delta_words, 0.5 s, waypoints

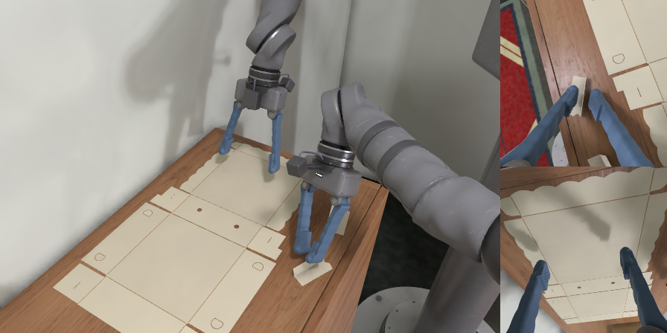R -4 572 731, -18 94 -29, 86 0 -52, 110. L 101 590 487, -22 88 -43, -52 26 81, 18. Camera 1426, 0 63 77, 100 0 0

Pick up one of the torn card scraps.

R right 0 L right 2 down 19 near 3
